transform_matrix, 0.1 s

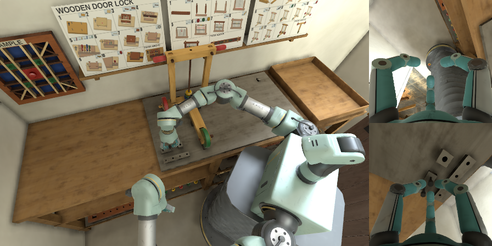R 566 12 887, 0 0 -100, -75 66 0, 22, tips 0 -19 146, 16 10 147, -16 9 147. L 426 310 988, 0 1 -100, 71 -71 -1, 44, tips 0 30 133, 26 -15 133, -26 -15 133. Base. Camera 272 380 1780, 27 -49 -83, -86 -51 2
right matrix: -0.660 -0.751 0.001 0.566 -0.751 0.660 -0.001 0.012 0.000 -0.001 -1.000 0.887; gripper: 0.022; thumb: 0.000 -0.019 0.146; index: 0.016 0.010 0.147; middle: -0.016 0.009 0.147
left matrix: 0.707 0.707 -0.001 0.426 0.707 -0.707 0.007 0.310 0.004 -0.006 -1.000 0.988; gripper: 0.044; thumb: 0.000 0.030 0.133; index: 0.026 -0.015 0.133; middle: -0.026 -0.015 0.133
base: 0.000 0.000 0.000

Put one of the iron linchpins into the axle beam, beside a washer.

right matrix: -0.660 -0.751 0.002 0.566 -0.751 0.660 -0.001 0.012 0.000 -0.002 -1.000 0.867; thumb: 0.000 -0.020 0.147; middle: -0.016 0.010 0.147
left matrix: 0.707 0.707 -0.001 0.425 0.707 -0.707 0.009 0.310 0.005 -0.007 -1.000 0.988; thumb: 0.000 0.031 0.133; index: 0.027 -0.016 0.133; middle: -0.027 -0.016 0.133
base: 0.000 0.000 0.001
